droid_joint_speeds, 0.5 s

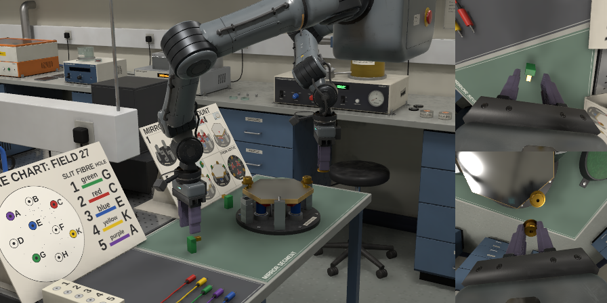R joints 70 14 -120 126 -72 -36 -10, 184 -76 158, 0 0 -100, 52 -86 0, 25. L joints 68 52 -116 94 -47 -16 11, 383 331 76, 0 0 -100, 89 -46 0, 44. Torso joints 686. Base. Camera -481 1535 695, 51 -82 -27, -85 -52 -2

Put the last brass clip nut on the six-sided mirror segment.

[0.14, -0.49, 0.02, -0.41, 0.09, 0.35, -1.73, 1.00, 0.00, 0.00, 0.00, 0.00, 0.00, 0.00, 0.00, 0.53, 0.001, 0.000, 0.000, 0.000]
